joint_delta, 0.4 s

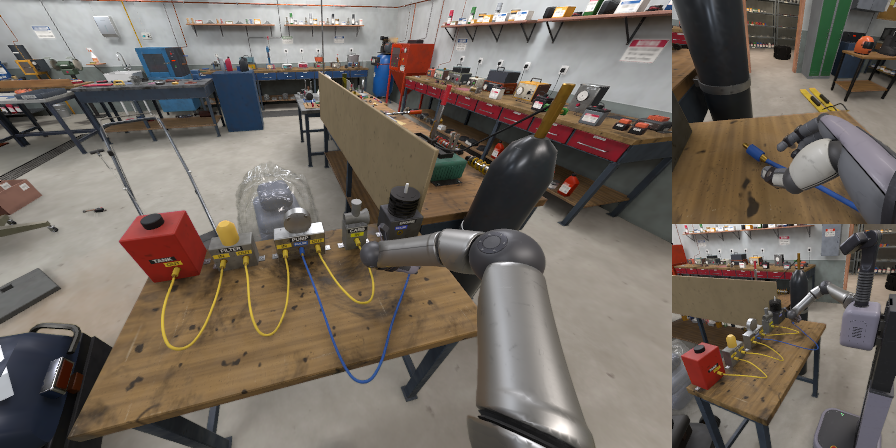R joints 110 37 36 88 66 85 15, 553 -355 57, 57 -38 -73, -57 -82 -2, 14, tips 13 20 104, 13 58 105, 5 36 62, -8 34 55. Torso joints 771. Base. Camera 135 -21 614, 75 -17 -64, -22 -98 0

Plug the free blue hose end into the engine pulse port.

R495493504481505498495499t500500500i500500500m500500499r500500500 B500500500
